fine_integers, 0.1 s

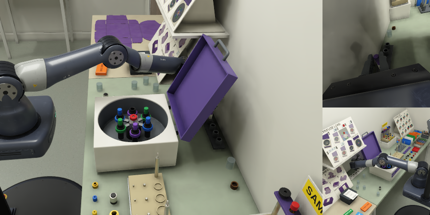R 785 18 88, 37 -87 -33, -92 -39 0, 17. Base. Camera 400 -862 792, 16 78 -61, 99 -16 6
78548,1787,8833,17926,-11830,12638,1699,0,0,0

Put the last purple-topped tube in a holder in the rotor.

78530,1799,8857,17930,-11827,12638,951,-8,-19,1
